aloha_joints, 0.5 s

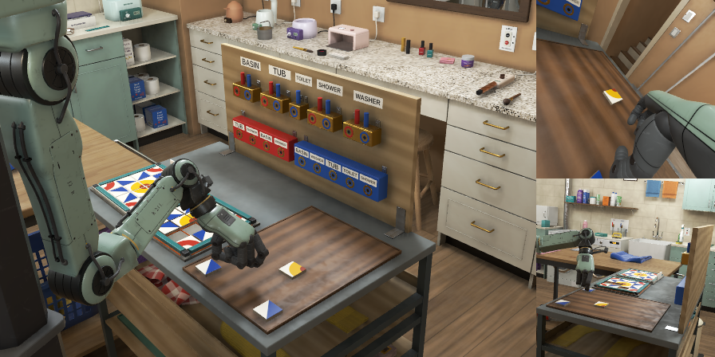R joints -2 -4 108 -38 -99 79, 464 -108 43, 1 -1 -100, 9 -100 1, 29, tips 22 23 129, 22 89 130, 8 52 89, -13 49 80. Torso joints 767. Base. Camera -563 -786 893, 78 44 -45, 48 -88 -4
[-0.039, -0.063, 1.884, -0.661, -1.735, 1.385, 0.25, 0.022, 0.023, 0.129, 0.022, 0.089, 0.130, 0.008, 0.052, 0.089, -0.013, 0.049, 0.080, 0.767, 0.000, 0.000, 0.000]

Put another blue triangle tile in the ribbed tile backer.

[0.230, -0.096, 1.895, -0.677, -1.770, 1.460, 0.26, 0.022, 0.022, 0.129, 0.022, 0.089, 0.130, 0.008, 0.052, 0.088, -0.013, 0.049, 0.080, 0.767, 0.000, 0.000, 0.001]
